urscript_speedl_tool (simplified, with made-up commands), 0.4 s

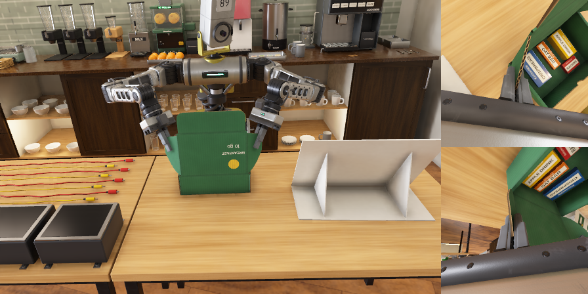R -198 517 1021, 40 84 -36, 65 1 76, 2. L 100 518 1020, -40 85 -35, -65 1 76, 2. Base. Camera 702, -2 46 89, 100 4 0

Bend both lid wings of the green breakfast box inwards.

right: speedl(in_tool([-0.019, 0.066, 0.012, 0.87, -0.01, 1.41]), a=5)
right: rq_move(255)
left: speedl(in_tool([0.018, 0.064, 0.011, 0.86, 0.00, -1.40]), a=5)
left: rq_move(255)
set_base([0.000, 0.000, 0.000])
